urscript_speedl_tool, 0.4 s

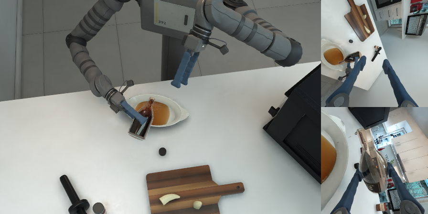R -50 1384 648, 74 7 -67, -6 -98 -17, 75. L 85 1064 656, -35 71 -61, -41 -70 -58, 55. Camera 1506, 1 89 46, 100 -2 0

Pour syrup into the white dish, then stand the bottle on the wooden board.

speedl(in_tool([0.000, 0.000, 0.000, 0.00, 0.00, 0.00]), a=5) # right
rq_move(128) # right
speedl(in_tool([0.000, 0.000, 0.000, 0.00, 0.00, 0.00]), a=5) # left
rq_move(142) # left
